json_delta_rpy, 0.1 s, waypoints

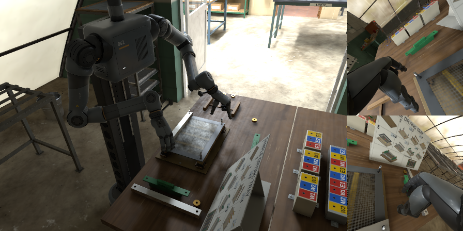R 383 -109 129, 2 1 -100, 88 -48 1, 35, tips 17 21 124, 26 72 125, 6 72 125, -15 73 121. L 440 285 93, 0 0 -100, -96 -29 0, 63, tips 17 9 123, 28 -97 126, 6 -44 75, -13 -41 66. Base. Camera 991 -745 893, -54 62 -57, 78 63 -6

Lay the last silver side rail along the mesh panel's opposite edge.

{"right": {"position": {"x": 50.0, "y": -99.1, "z": -3.5}, "rotation": {"roll": -0.1, "pitch": 0.2, "yaw": -26.3}, "thumb": {"thumb_x": -0.1, "thumb_y": 0.1, "thumb_z": 0.0}, "index": {"index_x": 0.1, "index_y": -0.1, "index_z": 0.0}, "middle": {"middle_x": 0.0, "middle_y": -0.1, "middle_z": 0.0}, "ring": {"ring_x": -0.1, "ring_y": -0.3, "ring_z": 0.0}}, "left": {"position": {"x": -0.4, "y": 0.1, "z": 0.1}, "grip": 0.66, "thumb": {"thumb_x": 0.3, "thumb_y": -0.6, "thumb_z": 0.2}, "index": {"index_x": 0.9, "index_y": -3.5, "index_z": -0.7}, "middle": {"middle_x": 0.0, "middle_y": 0.0, "middle_z": -0.5}, "ring": {"ring_x": 0.0, "ring_y": 0.0, "ring_z": -0.5}}, "base": {"forward": -0.1, "left": 0.0, "turn_left": 0.0}}
